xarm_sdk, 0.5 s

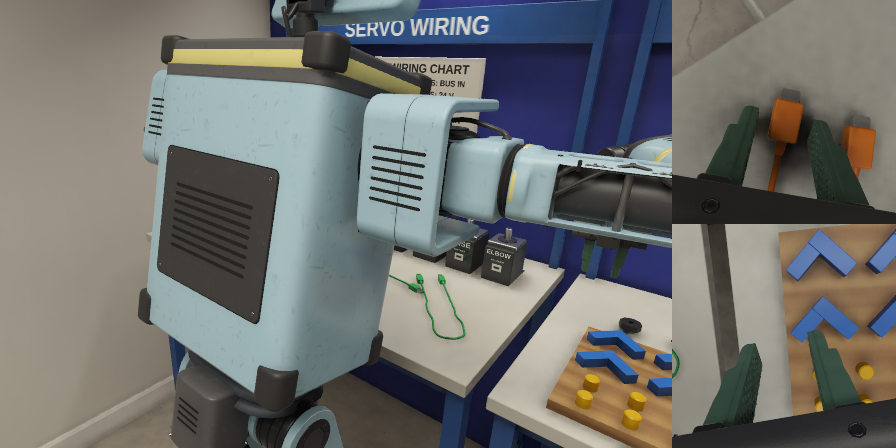R 394 -405 222, 30 5 -95, 14 -99 -1, 36. L 279 743 19, -34 37 -87, 73 68 0, 39. Base. Camera -494 -508 566, 73 60 -34, 64 -77 2
right.set_servo_cartesian([394.2, -405.0, 221.9, -179.6, -17.9, 7.7])
right.set_gripper_position(280)
left.set_servo_cartesian([279.0, 742.8, 19.3, -179.9, -30.0, 132.9])
left.set_gripper_position(299)
base.move(0.0, 0.0, 0.0)

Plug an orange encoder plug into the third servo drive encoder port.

right.set_servo_cartesian([394.2, -405.0, 221.8, -179.6, -17.9, 7.7])
left.set_servo_cartesian([279.9, 742.8, 19.3, -180.0, -30.0, 132.8])
left.set_gripper_position(0)
base.move(0.1, 0.1, 0.0)
